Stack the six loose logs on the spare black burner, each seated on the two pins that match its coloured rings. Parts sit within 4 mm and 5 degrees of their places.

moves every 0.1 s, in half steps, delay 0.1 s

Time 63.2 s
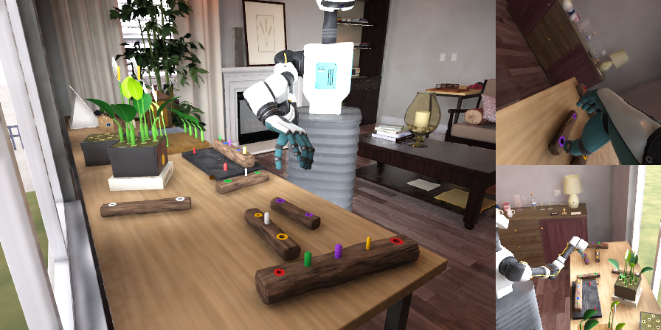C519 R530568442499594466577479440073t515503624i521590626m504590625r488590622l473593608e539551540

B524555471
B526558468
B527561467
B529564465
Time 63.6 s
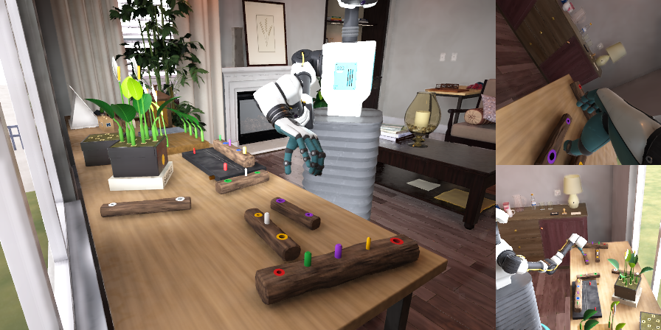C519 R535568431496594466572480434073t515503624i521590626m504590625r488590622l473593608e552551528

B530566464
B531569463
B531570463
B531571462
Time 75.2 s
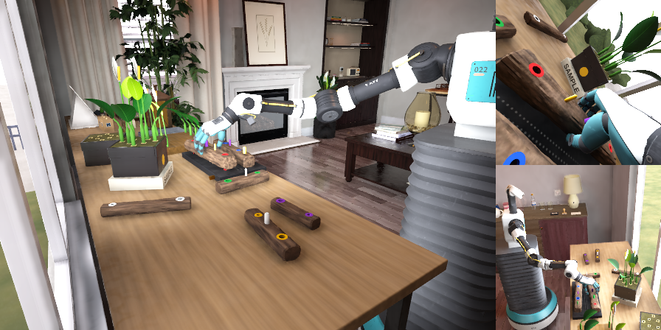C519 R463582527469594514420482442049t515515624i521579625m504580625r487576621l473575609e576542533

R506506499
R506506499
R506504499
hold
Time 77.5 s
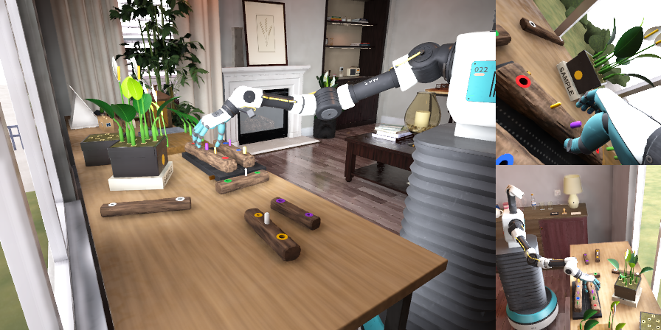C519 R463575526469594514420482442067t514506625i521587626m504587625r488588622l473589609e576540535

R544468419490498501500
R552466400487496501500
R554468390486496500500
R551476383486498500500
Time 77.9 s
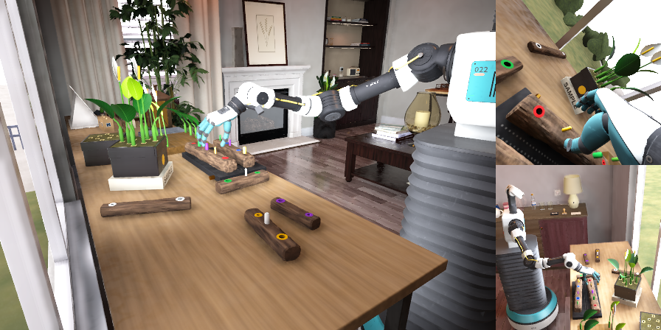C519 R470570511468594508421478442067t514506625i521587626m504587625r488588622l473589609e581543540

R550484380487498501500
R549494379
R547498378496502500500
R546502375499504497500
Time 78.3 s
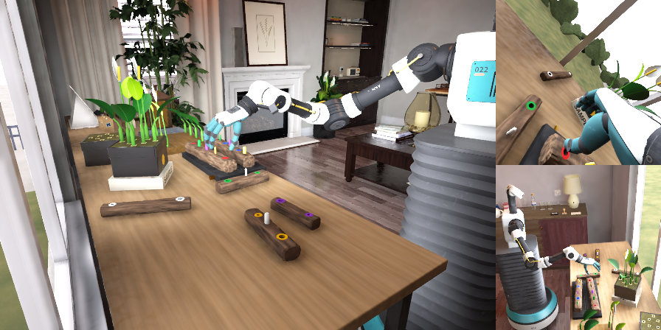C519 R480567487467594500422473443067t514506625i521587626m504587625r488588622l473589609e583552533

R546502375502506497500
R547502378503506495500
R550502377503506495500
R549504379505506496500
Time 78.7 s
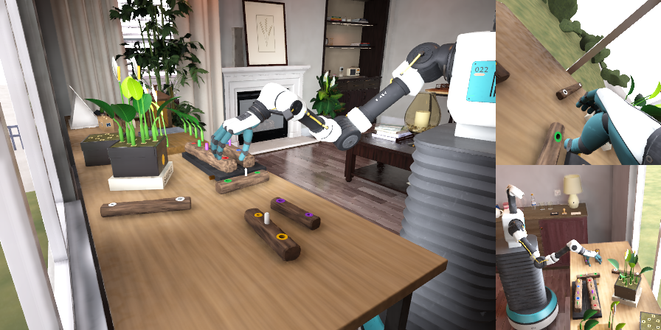C519 R489568458470595502419476447067t514506625i521587626m504587625r488588622l473589609e586565500

R549504379507508497500
R549502379507508497500
R551502379506508494500
R551502379506508494500
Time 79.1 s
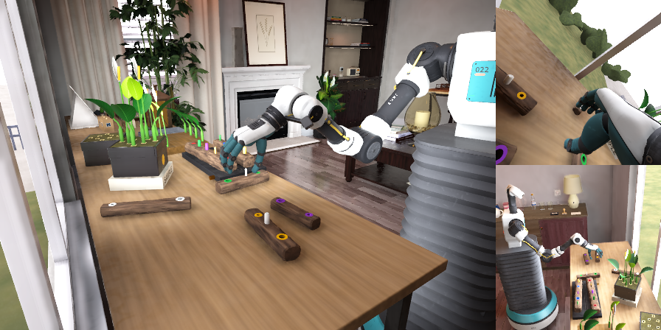C519 R497569437473596507416480450067t514506625i521587626m504587625r488588622l473589609e592565479

R550502380508508495500
R548502388507508497500
R543502399505508496500
R533502422
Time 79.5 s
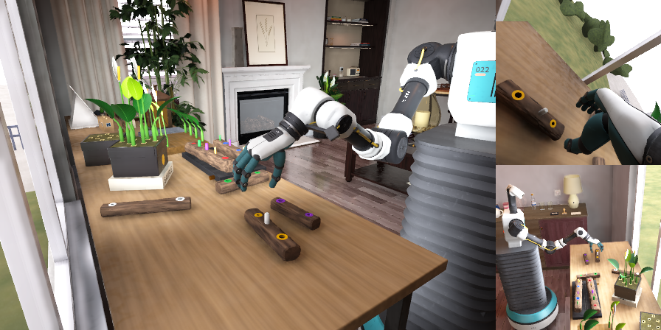C519 R507571413477597513412485454067t515506625i521587626m504587625r488588622l473589609e600559457

R523502446501504498500
R514502471501502498500
R509500487
R504498498
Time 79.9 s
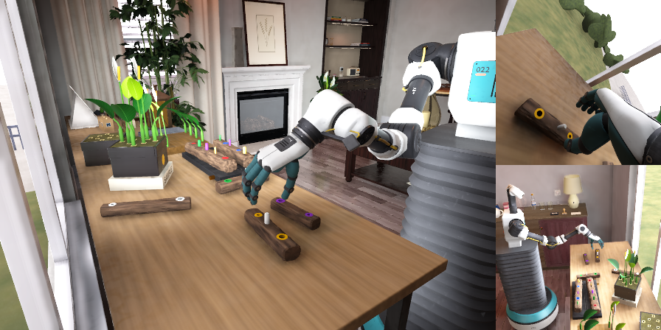C519 R512572400480597515411488457067t515506625i521587626m504587625r488588622l473589609e603554449

hold
hold
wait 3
R502498501
hold
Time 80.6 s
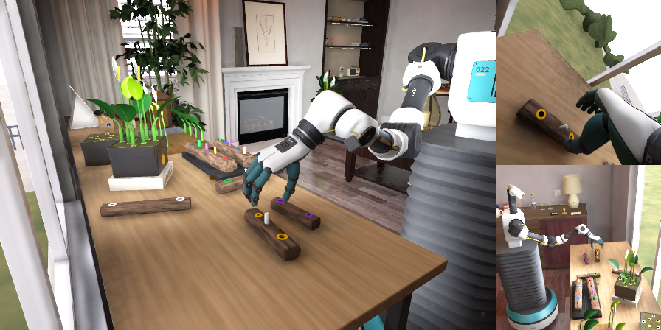C519 R512572400480597515411488456067t515506625i521587626m504587625r488588622l473589609e603554449

R502498501
R502496501
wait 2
R503518499t501503500i500499500m500499500r500497500l500497500
R503540499502500501500t501513500i500494500m500496500
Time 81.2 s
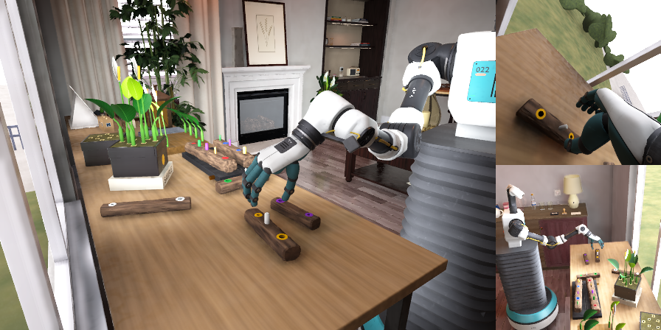C519 R511572400480597515411488456067t515506625i521587626m504587625r488588622l473589609e603554449

R503566499t501504500i500498500m500498500
R503572499t501515498i500491499m500494499
R503570499t500496500i500501500m500499500
R503554499
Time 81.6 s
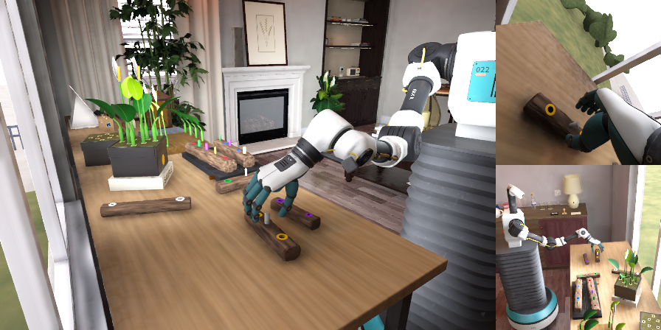C519 R511584400479597516411488456054t516515624i521582625m504584625r488585622l473586609e605557451

R503530499m500502500
hold
hold
hold
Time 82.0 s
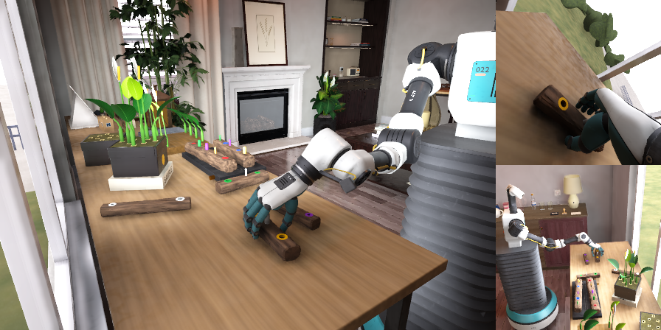C519 R511592400479597516411488456059t515510625i521584626m504584625r488585622l473586609e605558452

hold
Rt500512500i500489500m500488500r500488500l500488500
hold
Rt500512500i500488500m500488500r500488500l500489500
Rt500511499i500488499m500489500r500489500l500490500
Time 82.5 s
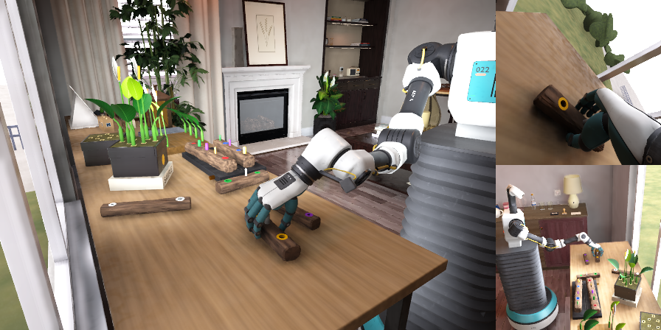C519 R511592400479597516411488456041t515519625i521575626m504574625r488574622l473575609e605558452

Rt500504499i500498500m500499500r500496500l500497500
Rt501514497i500496499m500499499l500499500
Rt501524494i499493498m500498498
Rt501524494i499490497m500495498r500497499
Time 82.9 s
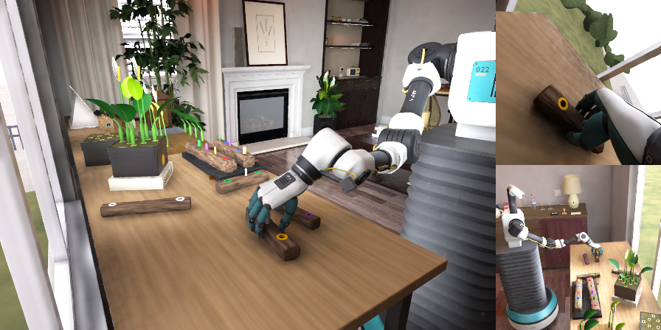C519 R511592400479597516411488456038t516520625i521573626m504573626r487571622l472571609e605558452

Rt500524494i499486497m500491498l500497500
Ri500485497
Rl500498500
Rm501492498
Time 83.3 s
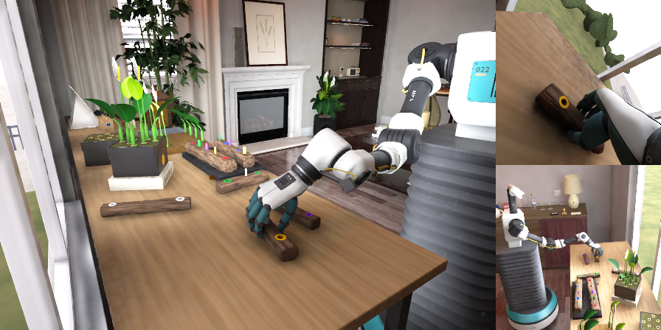C519 R511592400479597516411488456037t516521624i521573626m503573625r487571622l472569609e605558452

hold
R502492501
R502476501
R500456507499498502500
R493442533499490502500
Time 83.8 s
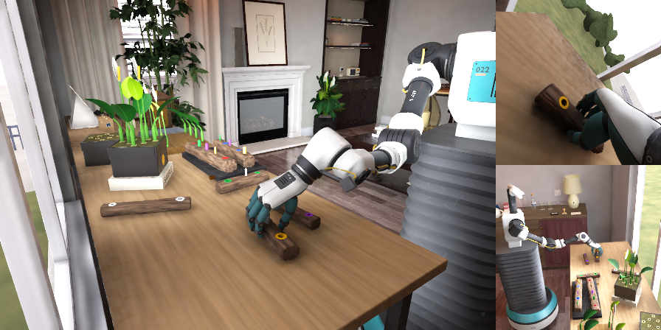C519 R511591400479597516411488456037t516521625i521573626m504573626r487571622l472568609e605558452

R484442570500480500500
R472446596500472500500
R467452604499468502500
R463456607501466503500
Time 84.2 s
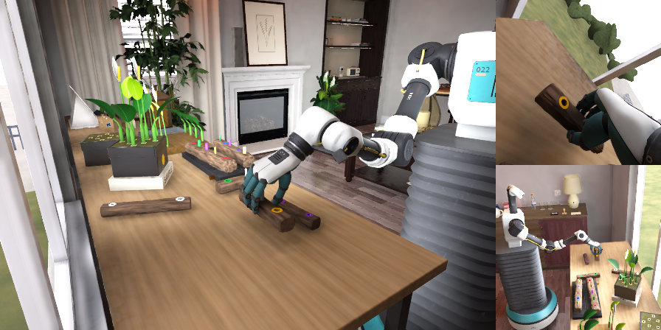C519 R508580412477597512417487446037t516521625i521573626m504573626r487571622l472568609e602562460

R463458607502466501500t499524494r501497499
R460458603500466500500
R456460602498466499500
R453462603498466499500
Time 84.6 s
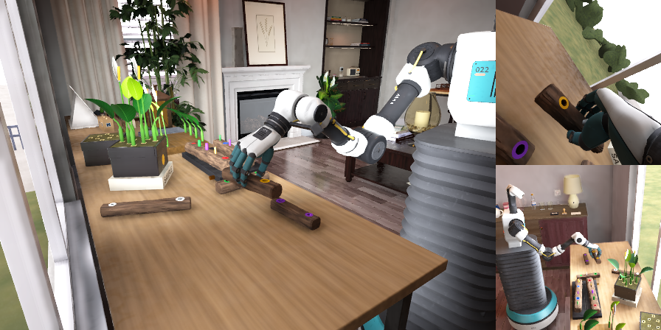C519 R500573433474596507432487428037t516521625i521572626m504573626r488571622l472568609e591565481

R450466604499468497500
R451474606499468497500
R456478607499468497500
R467482612500470500500
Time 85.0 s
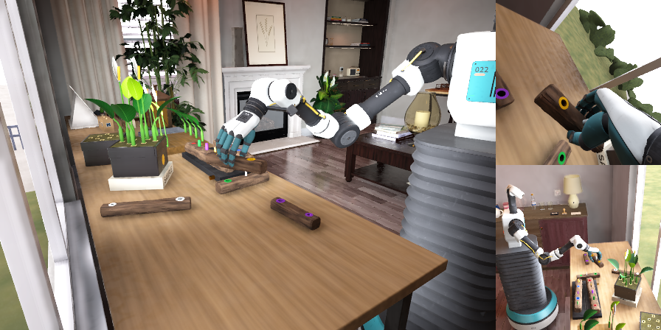C519 R490567455474597500451487414037t516521625i521572626m504573626r488571622l472568609e579556504

R476486615500472500500
R487490617500474500500
R491492618500476500500
R497492619500476500500
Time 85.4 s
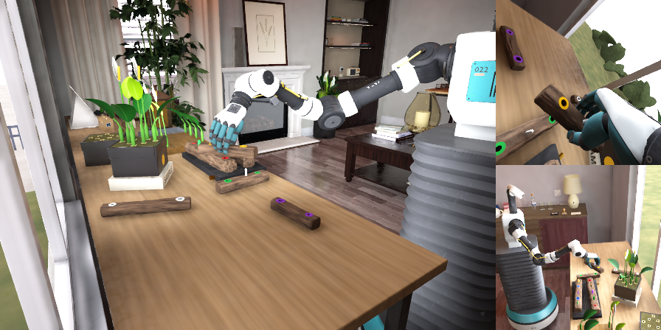C519 R484565478475597496469488406037t515521625i521572626m504573626r488571622l472568609e574545524

R500494619500476500500
R502494615500476500500
R503496606500478500500
R504498583500482500500
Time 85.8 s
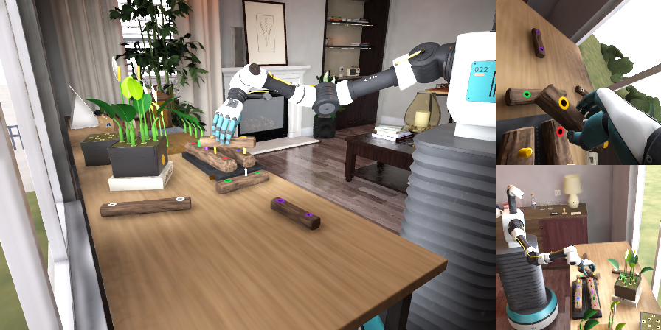C519 R483564502476597491486488402037t515521625i521572626m504573626r488571622l472568609e574534536

R506500558500486500500
R507500530
hold
hold
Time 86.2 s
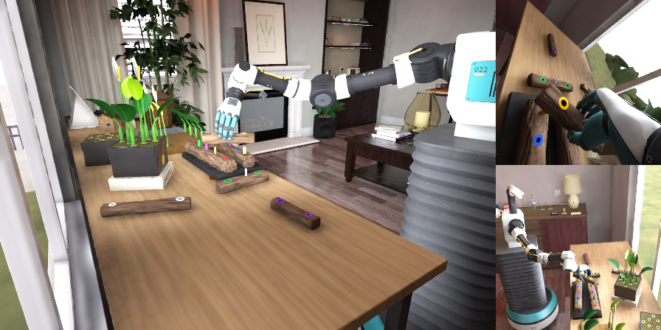C519 R483565515477597488496487401037t515521625i521572626m504573626r488571622l472568609e571528535

R506494499502500501500
hold
hold
hold
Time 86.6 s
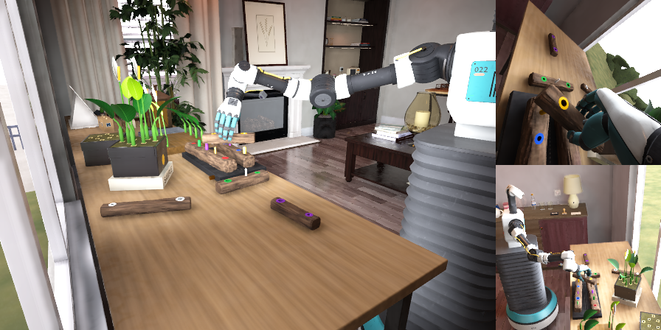C519 R483565515477597489496488401037t515521625i521572626m504573626r488571622l472568609e571528535

hold
hold
R509494496
R511494498
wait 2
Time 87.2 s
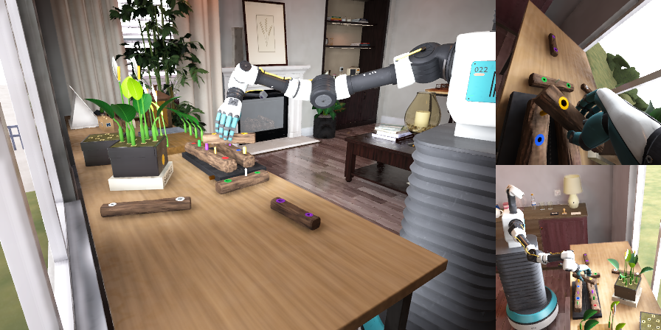C519 R484565515477597489496488401037t515521625i521572626m504573626r488571622l472568609e572529536

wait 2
R506500499502498501500
R508504498503496502500
R508506498505496503500
R507506500
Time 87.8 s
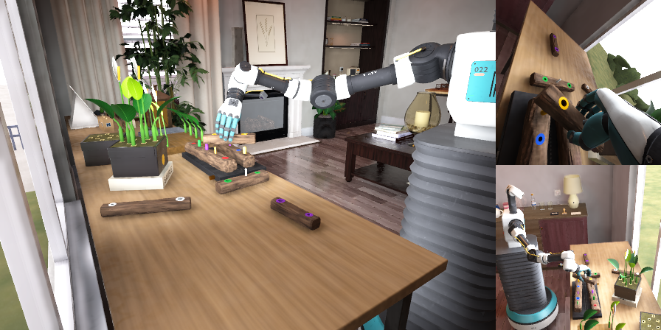C519 R484566515476597490497489401037t515521625i521572626m504573626r488571622l472568609e572529535

R506506502
R507508500
R506508499
R506508499
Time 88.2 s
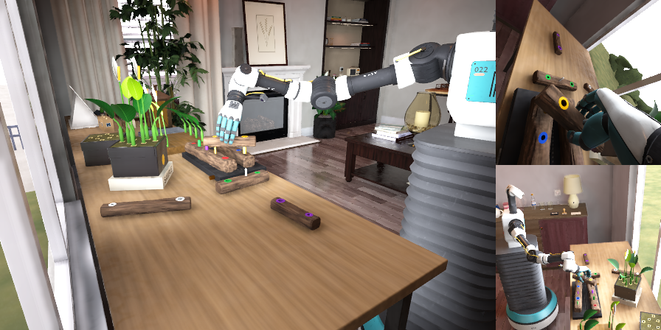C519 R484568515476597491498490400037t515521625i521572626m504573626r488571622l472568609e572530536

R506506499499500502500i500487497m500491497r500498500
R507506500
R506506502
R506506502
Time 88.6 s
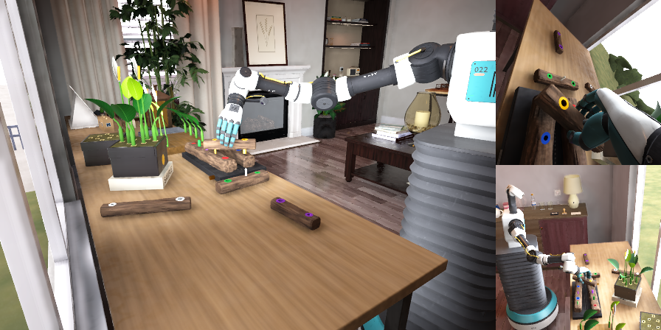C519 R484571515475596490498490401037t515521625i522572626m504572625r488571622l472568609e573531536

R506508499r500496499
R506508499
R506508499
R506506499
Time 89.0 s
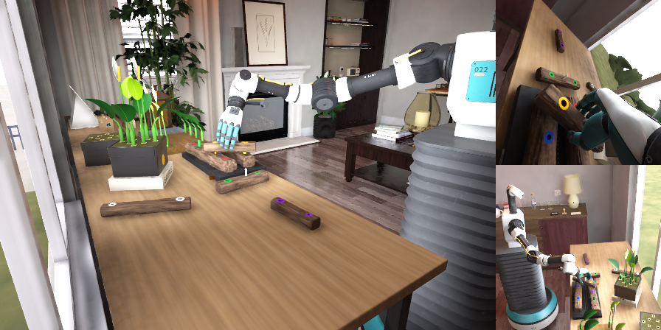C519 R484573515475596490498490401037t515520625i522572626m504572625r487571622l472568609e573531535

R506506499
R507502500
hold
hold
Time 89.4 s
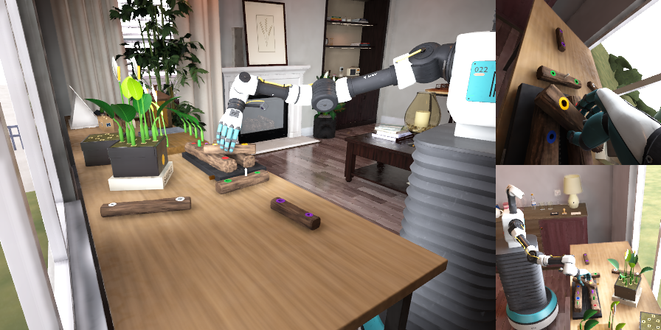C519 R484575515475596490498490401037t515520625i522572625m504572625r487571622l472568609e573532535

hold
Rt500514498i499493499m500495499r500498500
R506496499t500501500i500499500m500499500r500499500
Rt500498500i500502500m500502500r500502500l500502500
R504494500t500497500i501504500m500504500r500504500l500505500
R504490500t500492500i500509500m500509500r500507500l500514500
R506484499i500508500m500508500r500510500l501512500
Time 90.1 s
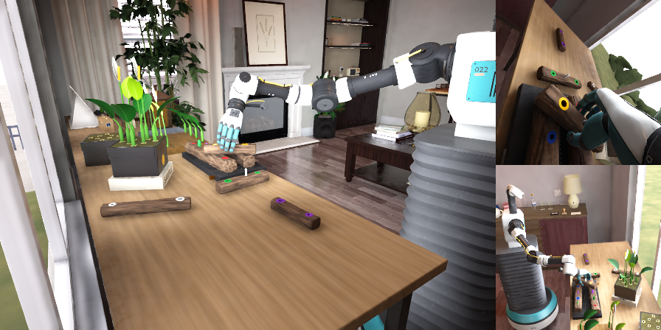C519 R484575515475596491498490401042t515517625i521574626m504574625r487573622l472570609e573532535

R506472499t500496500i499505500m500505500l500509500
R506462499m500501500r500504500
R506462499
R506468499
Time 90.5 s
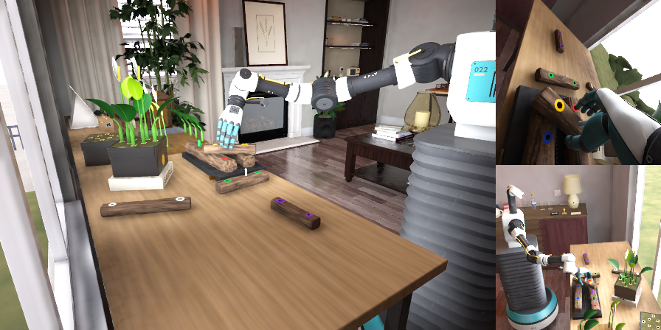C519 R484571515475596491498490401056t515511625i521582626m504582626r487582622l472583610e573531536

hold
R504490500
hold
hold
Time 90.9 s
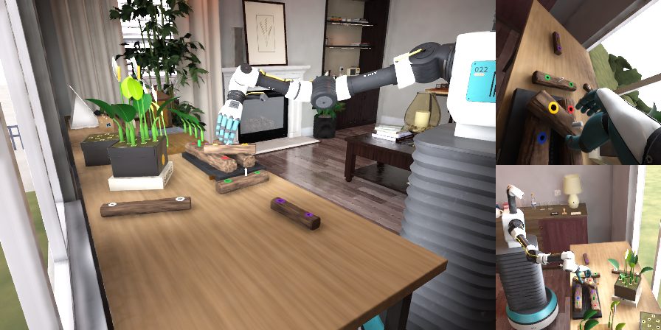C519 R484567515475596491498490401055t515512625i521582626m504582626r487582622l472584610e572530536

hold
R511484490501502498500
R517472477504504498500
R521462452507508497500
R524462425506514499500
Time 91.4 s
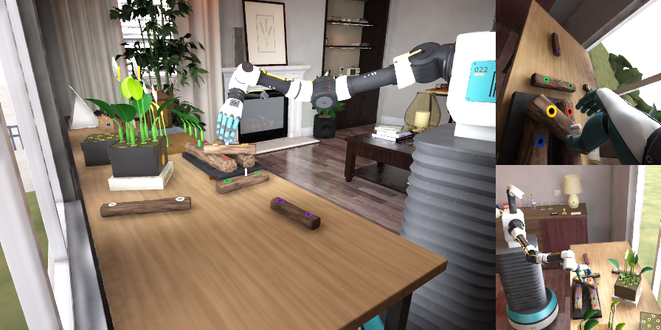C519 R485565513476597492497491400055t515512625i521582626m504582626r487582622l472583610e573530538

R530474398503520502500
R538490384501526506500
R547504378501530506500
R553508380500530504500
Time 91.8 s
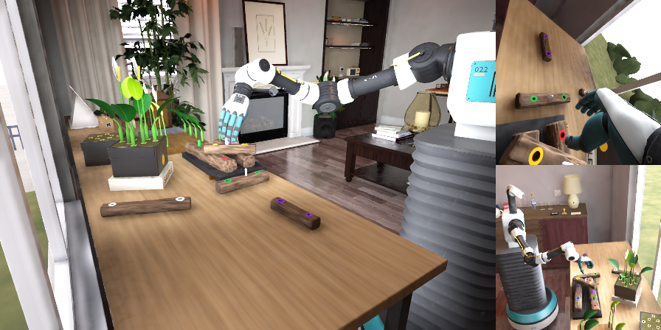C519 R491561492474597500481495402055t515512625i521582626m504582626r487582622l472583610e578538541

R556510382501532503500
R559512386501532503500
R562512388502534501500
R562512392503534499500
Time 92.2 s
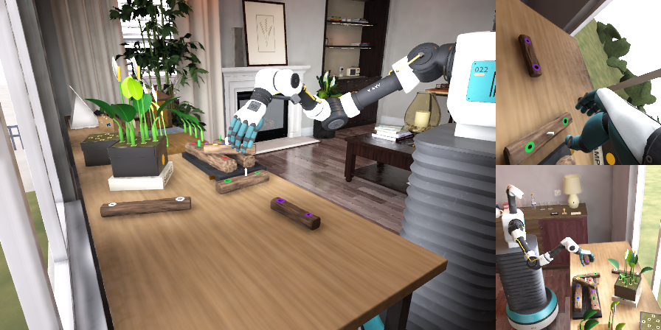C519 R500564471473596506463495407055t515512625i521582626m504582626r487582622l472583610e581552530

R564512392501534498500
R565514394502534497500
R568516394502534497500
R567516395503534495500
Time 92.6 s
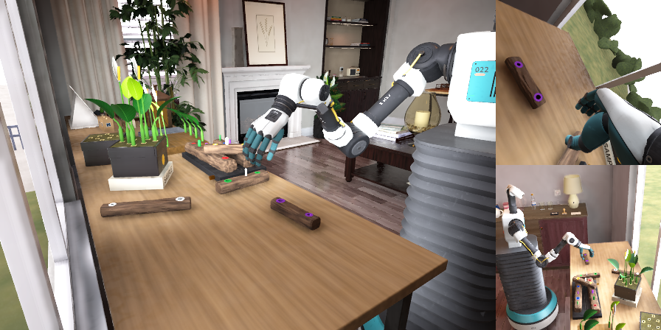C519 R512567449476596512442496419055t515512625i521582626m504582626r487582622l472583610e590568498

R565514402503532495500
R558514416502528497500
R546512435501522498500
R532510457501516498500
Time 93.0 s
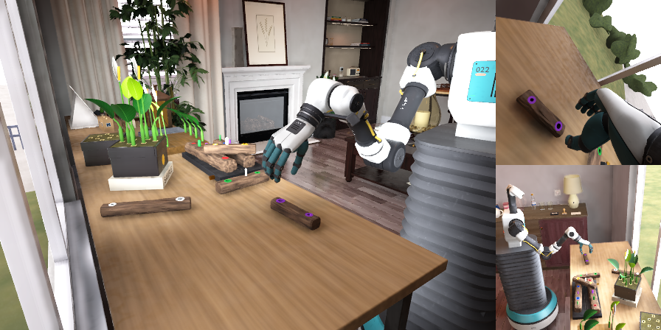C519 R525570429483597517425499434055t515512625i521582626m504582626r487582622l472583610e606570468

R520504477501510498500
R509502489
hold
hold
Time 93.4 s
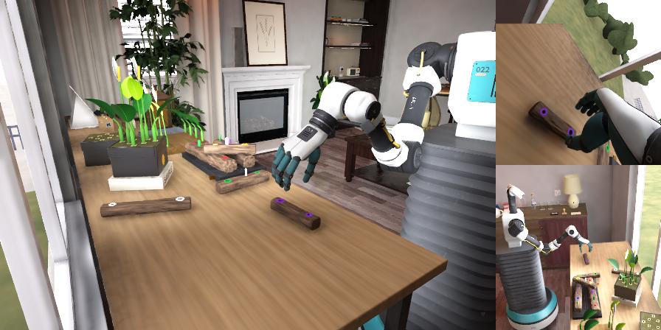C519 R529572423486597519420500441055t515512625i521582626m504582626r487582622l472583610e612569460

hold
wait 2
R499498502
hold
hold
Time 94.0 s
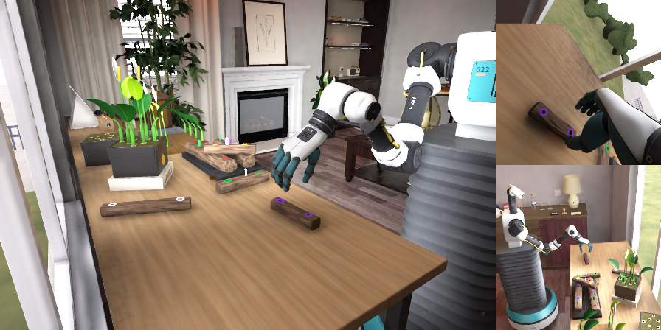C519 R529573423486597519420500440055t515512625i521582626m504582626r487582622l472583610e612569460

hold
R503518499
R503542499
R504566500502500501500
R503572499
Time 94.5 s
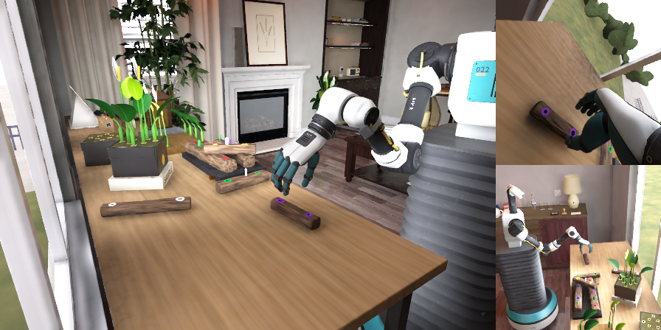C519 R529577423486597519420500440055t515512625i521582626m504582626r487582622l472583610e613570462

R504570500
R502556501
R502532501
hold
